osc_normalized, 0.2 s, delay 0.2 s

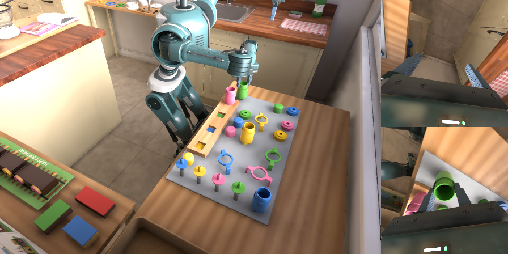R 362 4 102, 0 0 -100, 83 55 0, 47. L 430 416 340, 0 0 -100, 0 100 0, 110. Base. Camera 441 -1120 791, -23 70 -68, 95 32 0

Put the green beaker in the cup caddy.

[0.010, -0.083, 0.287, 0.002, 0.000, -0.015, 0.27, 0.000, 0.000, 0.000, 0.000, 0.000, 0.000, -1.00, 0.000, 0.000, 0.000]
